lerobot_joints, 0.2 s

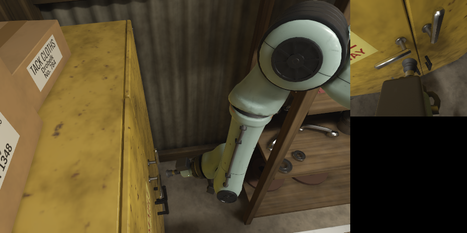R joints -49 67 7 112 -19 -57 -7, 619 452 819, 23 84 -50, 96 -26 0, 40. Camera 239 450 1467, 69 -6 -72, -13 -99 -4
{"j1.pos": -49.4, "j2.pos": 66.5, "j3.pos": 7.4, "j4.pos": 112.3, "j5.pos": -18.8, "j6.pos": -56.6, "j7.pos": -6.9, "grip.pos": 100}

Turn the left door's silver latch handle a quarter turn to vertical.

{"j1.pos": -53.0, "j2.pos": 70.0, "j3.pos": 8.5, "j4.pos": 111.9, "j5.pos": -13.9, "j6.pos": -59.6, "j7.pos": -9.4, "grip.pos": 100}
